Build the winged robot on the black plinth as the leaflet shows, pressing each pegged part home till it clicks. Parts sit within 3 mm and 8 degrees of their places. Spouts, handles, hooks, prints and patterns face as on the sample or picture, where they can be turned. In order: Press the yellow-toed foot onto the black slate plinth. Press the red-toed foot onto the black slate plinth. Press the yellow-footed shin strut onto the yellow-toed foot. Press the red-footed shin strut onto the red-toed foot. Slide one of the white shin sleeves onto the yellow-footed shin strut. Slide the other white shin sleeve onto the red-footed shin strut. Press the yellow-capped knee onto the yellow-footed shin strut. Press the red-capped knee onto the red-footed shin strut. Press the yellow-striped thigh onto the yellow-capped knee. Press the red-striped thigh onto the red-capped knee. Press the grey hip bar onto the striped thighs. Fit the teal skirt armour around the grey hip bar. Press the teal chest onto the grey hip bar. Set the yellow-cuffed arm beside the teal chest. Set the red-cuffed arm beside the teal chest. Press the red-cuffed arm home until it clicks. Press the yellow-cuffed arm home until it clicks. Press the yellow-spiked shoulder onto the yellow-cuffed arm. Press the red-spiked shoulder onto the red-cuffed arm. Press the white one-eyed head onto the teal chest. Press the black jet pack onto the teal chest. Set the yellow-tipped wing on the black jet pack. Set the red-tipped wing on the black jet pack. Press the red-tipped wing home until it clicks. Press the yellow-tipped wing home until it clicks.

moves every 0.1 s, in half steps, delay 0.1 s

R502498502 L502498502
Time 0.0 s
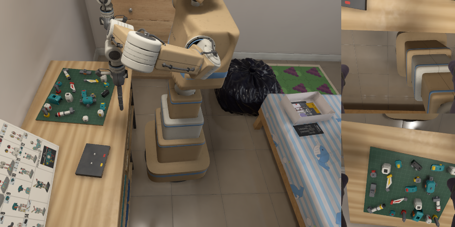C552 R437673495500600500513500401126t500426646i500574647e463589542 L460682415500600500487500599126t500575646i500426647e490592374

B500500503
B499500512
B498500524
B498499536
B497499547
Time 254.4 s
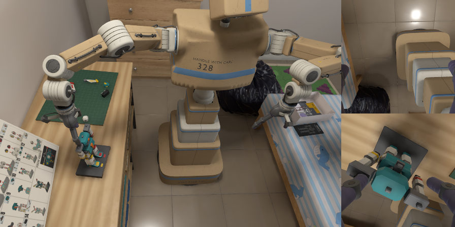C552 R423691367501600495464505593077t500452646i500546646e464608409 L628697392500600500400500493126t500575646i500426647e673618416

Rt500506501
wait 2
R501528508t500506502
R501530508t500507502
hold
R499530510514500503500
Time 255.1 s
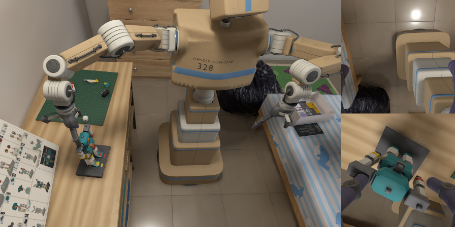C552 R423691367501600494464506593076t500452646i500546646e464608409 L628697393500600500400500493126t500575646i500426647e673618415

hold
hold
R499534510
R499536510t500508501
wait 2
R499536510
R499538510t500509502
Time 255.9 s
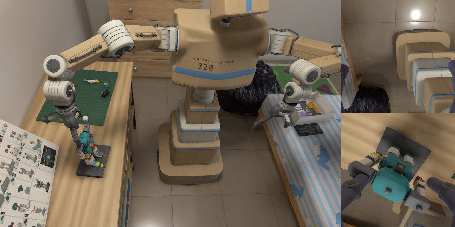C552 R423691367501600493463507593076t500452646i500546646e463608409 L628697392500600500400500493126t500575646i500426647e673618415

hold
hold
R497526512
R499516512t500510502
R499506510
R501498510
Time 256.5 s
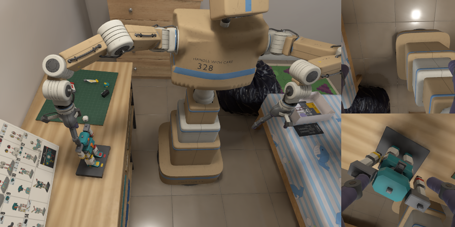C552 R423691367501600494464506593074t500455646i500546646e463608409 L627697392500600500400500493126t500575646i500426647e673619415

R501490510
R501484510t500504500
R501486508t500501500
Rt500494499
R504496504t500493499
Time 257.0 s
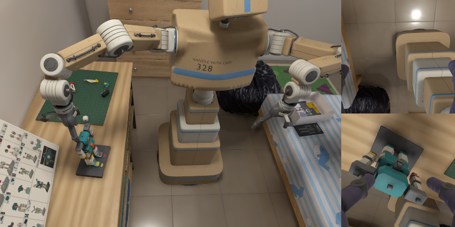C552 R422688368500600499464501593068t500461647i500546646e464607409 L627697392500600500400500493126t500575646i500426647e673618416

Rt500494499
hold
hold
R503494506e500494504
R503490510
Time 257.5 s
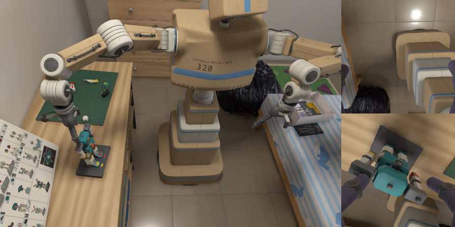C552 R422688368500600500464500593075t500454646i500546646e464607409 L627697392500600500400500493126t500575646i500426647e674618416

hold
hold
hold
R502502504
R502506504
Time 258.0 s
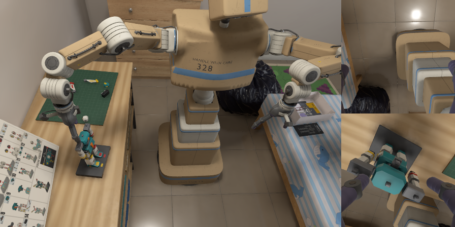C552 R422687369500600500464500593075t500454646i500546646e464605410 L627697392500600500400500493126t500575646i500426647e674618416

R504506504
R504506502
R502508502
R502508504
R502508504
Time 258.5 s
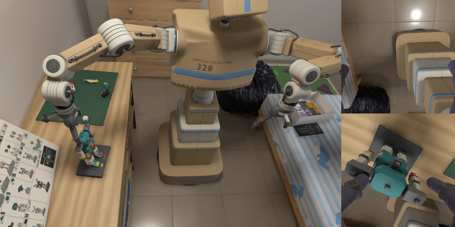C552 R422690369500600500463500593076t500453646i500546646e465606409 L627697392500600500400500493126t500575646i500426647e674618416

R502512504
R500514504
R501516506
R501516506
Rt500503500
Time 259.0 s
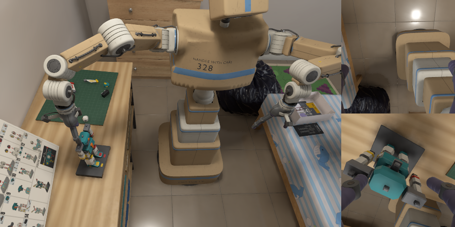C552 R423691369500600498464502593077t500452645i500546646e465606409 L627697392500600500400500493126t500575646i500426647e673618416

Rt500503501
hold
R501512506
R501504506t500503501
R499496506
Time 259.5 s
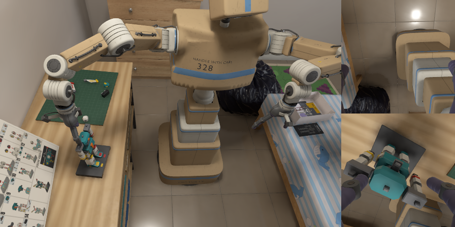C552 R423691369501600497464503593076t500453646i500546646e464606409 L627697392500600500400500493126t500575646i500426647e673618416

R500488504t500503501
R501482506
R502484504t500500501
Rt500498499
Rt500498499
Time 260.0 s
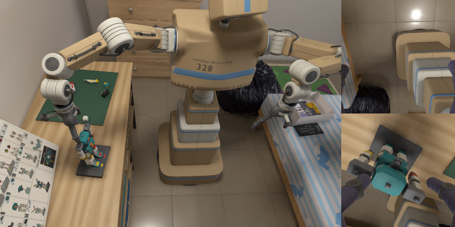C552 R422688369500600500464500593073t500455647i500546646e465605410 L627697392500600500400500493126t500575646i500426647e673618416

R502496504
R502492504
R503468510
R500448522
R495464557
R490494591t500506500i500494500
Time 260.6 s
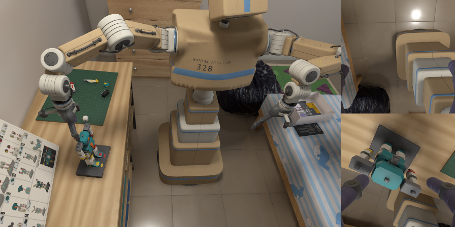C552 R422683371500600500464500593075t500454646i500546646e465602412 L627697392500600500400500493126t500575646i500426647e674618416

R487522605t500512500i500488500
R487536603t500512500i500488500
R485544604502502500500t500512500i500488500
R485544602t500504499i500493499
R485546606t500519495i500472492e484514497
